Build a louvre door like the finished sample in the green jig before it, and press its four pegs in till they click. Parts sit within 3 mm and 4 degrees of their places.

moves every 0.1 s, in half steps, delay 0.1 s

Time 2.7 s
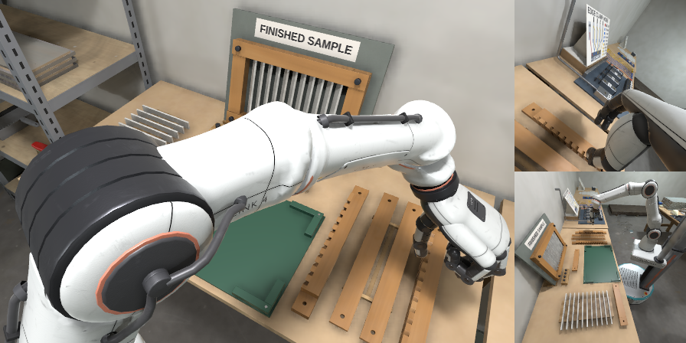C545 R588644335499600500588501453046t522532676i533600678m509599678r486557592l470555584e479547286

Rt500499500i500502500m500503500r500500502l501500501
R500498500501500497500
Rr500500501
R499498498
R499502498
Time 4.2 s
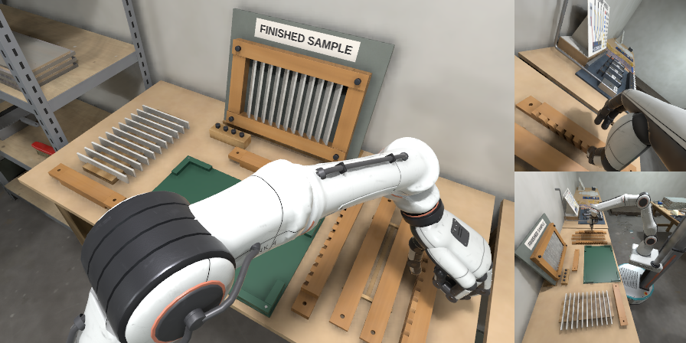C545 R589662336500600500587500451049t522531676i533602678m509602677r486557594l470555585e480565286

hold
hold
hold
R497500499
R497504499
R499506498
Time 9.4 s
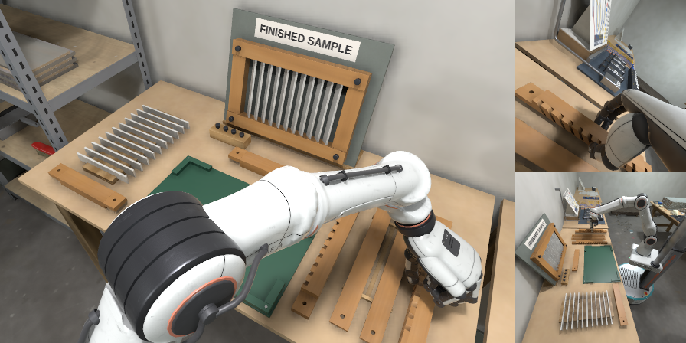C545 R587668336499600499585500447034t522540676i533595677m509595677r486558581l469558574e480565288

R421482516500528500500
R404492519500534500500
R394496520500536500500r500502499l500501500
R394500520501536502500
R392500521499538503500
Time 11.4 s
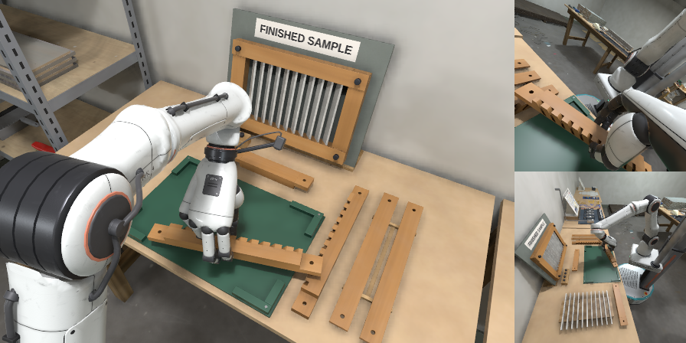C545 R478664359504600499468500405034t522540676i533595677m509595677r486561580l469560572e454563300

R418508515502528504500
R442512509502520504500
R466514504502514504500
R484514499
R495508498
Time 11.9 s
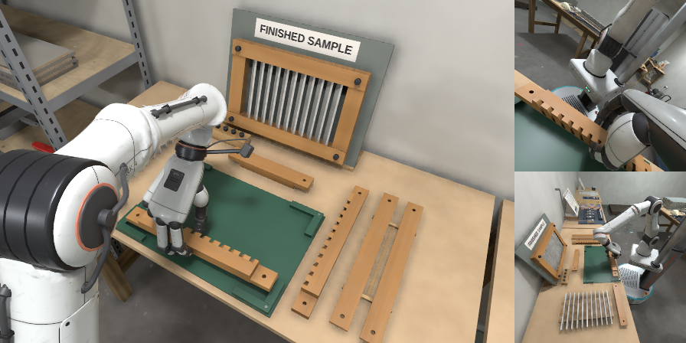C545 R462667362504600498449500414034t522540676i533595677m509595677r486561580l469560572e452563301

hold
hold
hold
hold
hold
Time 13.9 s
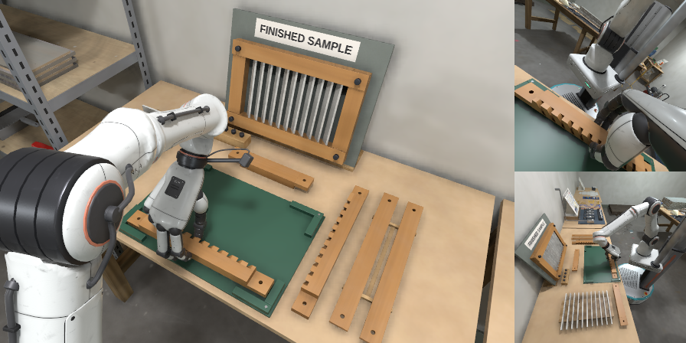C545 R461673363502600498449500414034t522540676i533595677m509595677r486561580l469560572e453564303

R501502497502500504500
R500502496
R499502494501500502500
R498500492
R498498492
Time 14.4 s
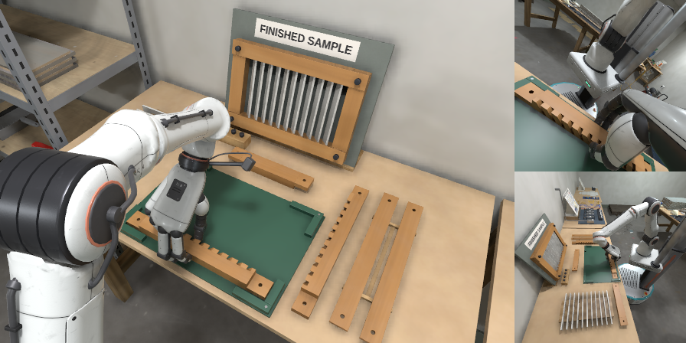C545 R461674362500600499449499414034t522540676i533595677m509595677r486561580l469560572e453564303

R496498493
R497498495
R498500496
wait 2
R500500496t502521494i499490497m499489496
Rt501507499i500497500m500496499
Rt500499500i500501500m500501500
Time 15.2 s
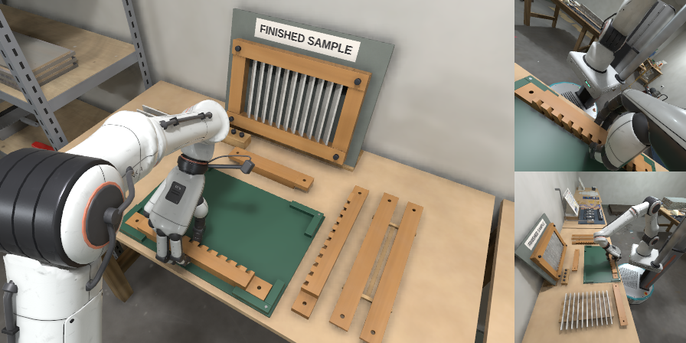C545 R461674361500600500449499414036t522538676i533595678m509595677r486561580l469560572e453564302

Rt500499500i500501500
Rt500499500i500502500m500502500
Rt500499500i500503500m500503500
Rt500495500i500505500m500505500r500499502l500499502
Rt500494500r500500505l500500504
Rm500503500r500499506l501498505
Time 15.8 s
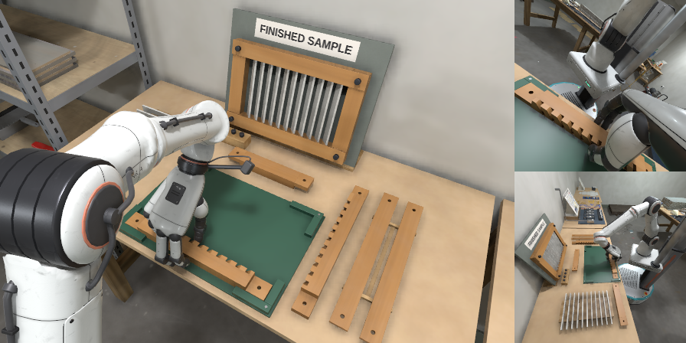C545 R461675361500600499449499414047t521532676i533601678m509601677r486561582l468559574e453564302

Rt500498500r500499504l502497508
Rr500496506
Ri500501500r500497505l501499505
Rr500498505
Rr500500503l500499502
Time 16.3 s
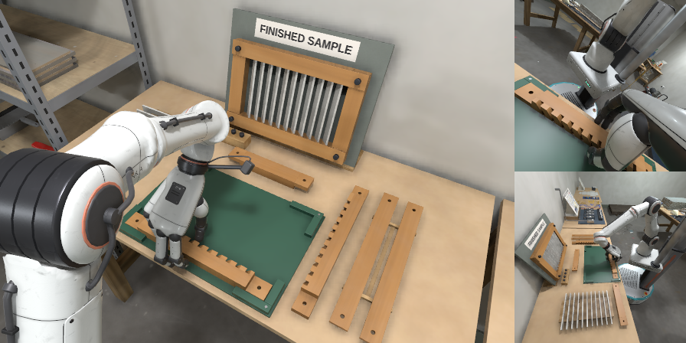C545 R461675361500600499449499414050t521530676i534602678m509602677r486557591l470556583e453564302

Rr500500503
hold
R500494500
R500488500
R502476499
R508468498500496500500
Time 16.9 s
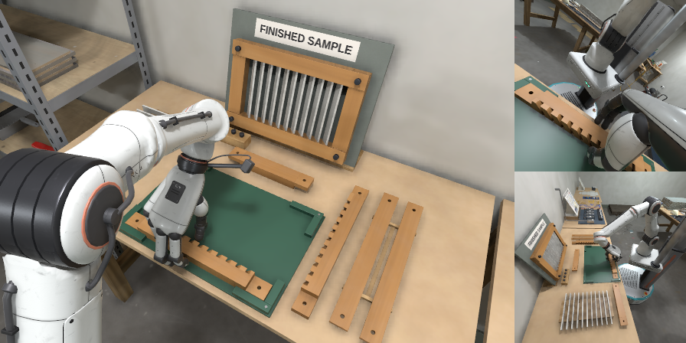C545 R461673361500600499450499414051t521530676i534602678m509602677r486557594l469555585e453563301

R523464502500488500500
R542468503500480500500
R565480505500468500500
R584490507500458500500
R594496508499452498500
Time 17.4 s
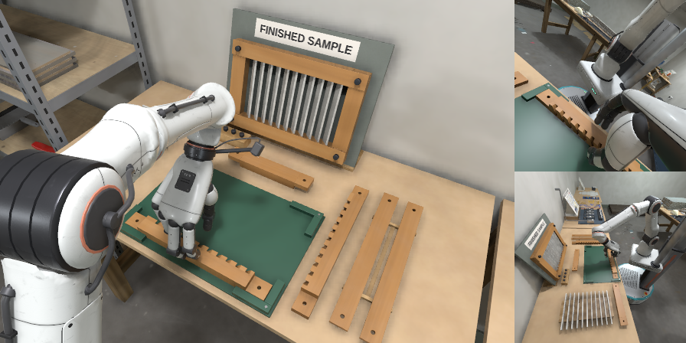C545 R472665362499600500467500406051t521530676i534602678m509602677r486557594l469555585e455564302

R600498507498448496500
R601498509500448496500
R599500510501450497500
R598500508501450497500
R600498507500446496500
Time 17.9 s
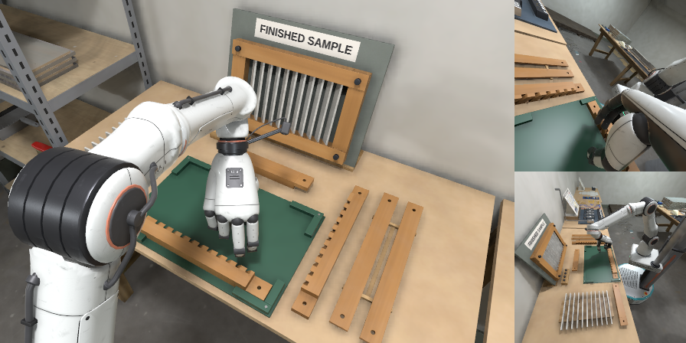C545 R498665365498600500514500401051t521530676i534602678m509602677r486557594l469555585e459566304

R598498506500448496500
R600498507501448497500
R600498507503450496500
R598498508503448496500
R598498508503448496500
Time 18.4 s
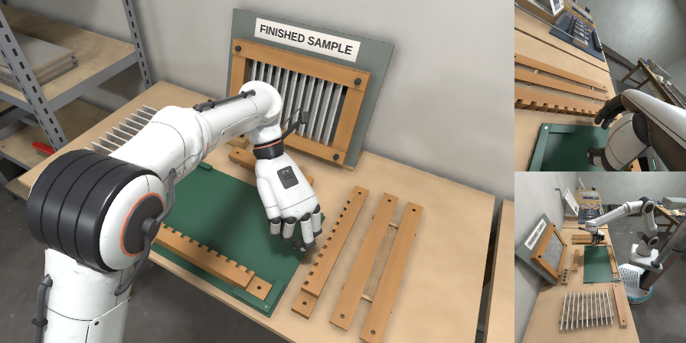C545 R525666368498600499558501419051t521530676i534602678m509602677r486557594l469555585e463566302

R594498508502450495500
R581502506502458495500
R563506504503468496500
R538506501503480496500
R520506499503488496500
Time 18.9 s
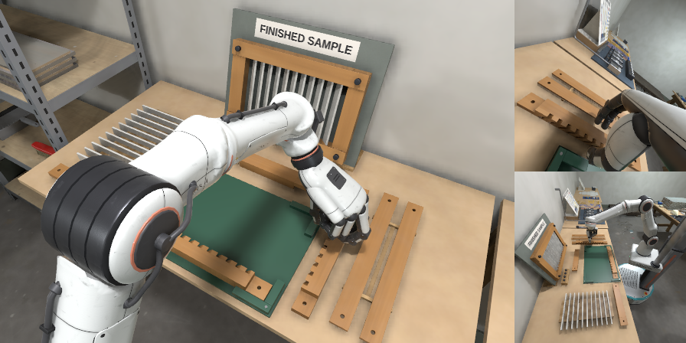C545 R546667370498600499584501446051t521530676i534602678m509602677r486557594l469555585e468566300

R506502499
hold
hold
hold
R501500497500500500500
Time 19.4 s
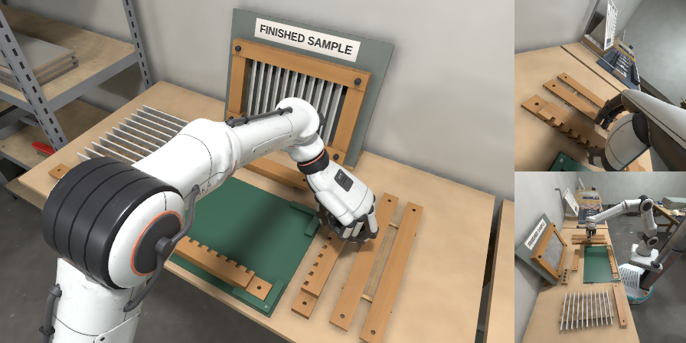C545 R548667370499600500586500449051t521530676i534602678m509602677r486557594l469555585e467566299

hold
hold
hold
R498504496
R499512498
R501522497
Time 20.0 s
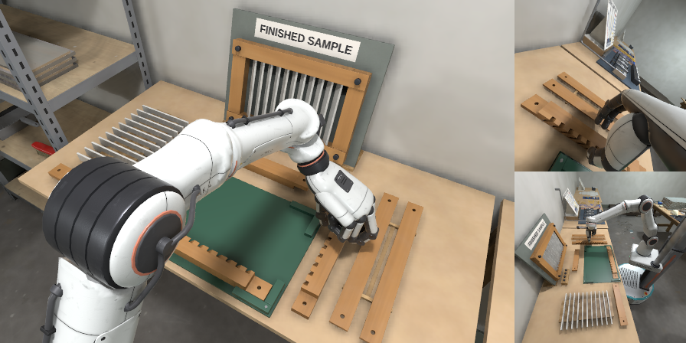C545 R548669370499600500586500449051t521530676i534602678m509602677r486557594l469555585e468566300

R500528496
R500528496
R499522498
R499514498
R499508498
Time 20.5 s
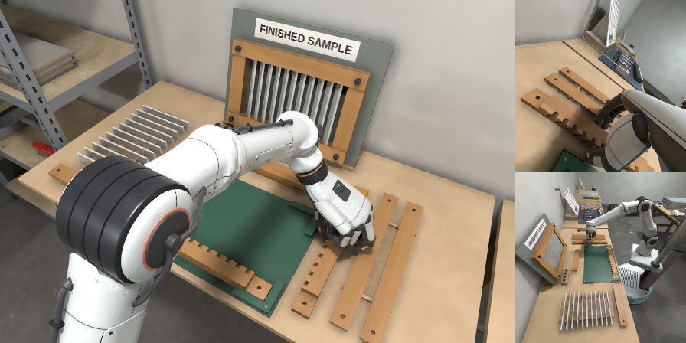C545 R548676370499600499586500449051t521530676i534602678m509602677r486557594l469555585e469567302

hold
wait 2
Rt500505500i500496500m500495500
Rt500511500i500490500m500490500
Rt500511500i500489500m500489500
Rt500499500i500502500m500501500
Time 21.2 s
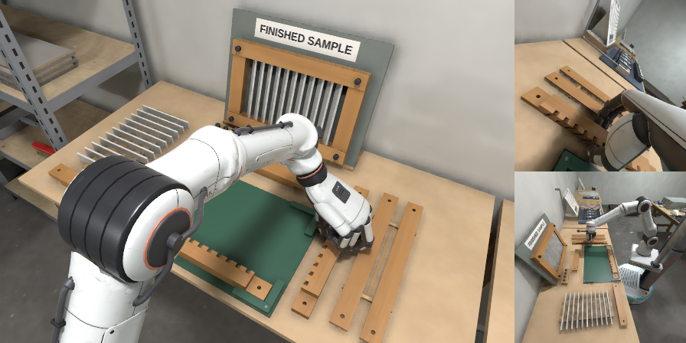C545 R548676370499600500586500449037t521537677i534596678m509596678r486557594l469555585e469568302

Rt501508497i499499499m500498498r500501498l501501498
Rt502520494i499494497m499493496r500500496l501501496
Rt503527492i499488497m499488496r500500496
Rt502524493m499488496r500500496l501501496
R501494497t502525493i498487497m500486495r500500496l501501496
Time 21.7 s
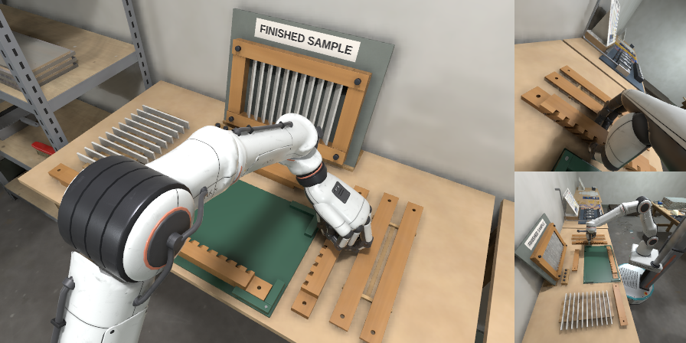C545 R548677370499600500586500449034t522540675i533596677m509596677r486557590l470556581e469568302

R501492497r500500496
R501482497r500501496l500501497
R498470496r500501496l500501497
R498454496
R497442499500498500500r499501497l500501497
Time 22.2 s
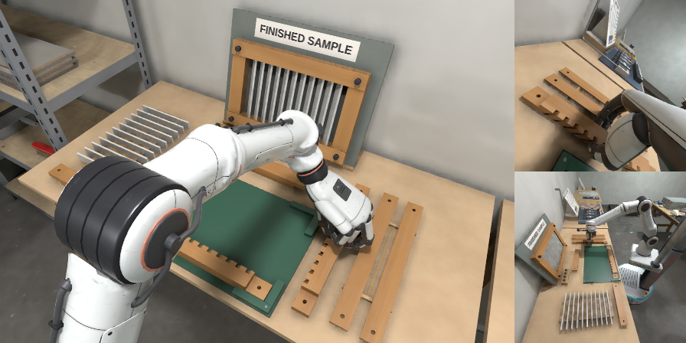C545 R548672370499600500586500449034t521540676i533595677m509595677r486558583l470558575e468566300

R489442505500492500500
R475452513500482500500r499502498
R460466523498470501500
R447480532498460501500
R436490537500454500500i499487497r500502499
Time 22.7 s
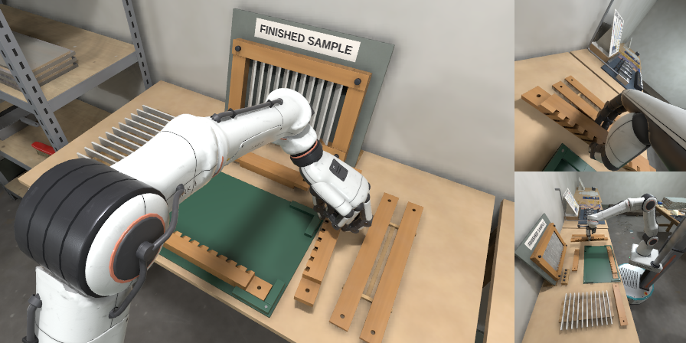C545 R542661374499600499594500465034t522540676i533595677m509595677r486560580l469559573e462562294

R431496540500448500500
R429496541500446500500
R429496541501448502500
R429494541501448502500
R429494541500448500500
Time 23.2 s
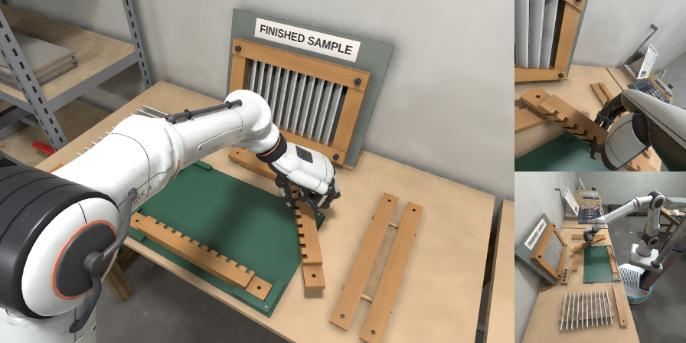C545 R523660386500600497599500512034t522540676i533595677m509595677r486561580l469559573e455557288

R429496541500448500500
R429496541501448502500
R429496541501446502500
R432496539503448501500
R433496541503450501500
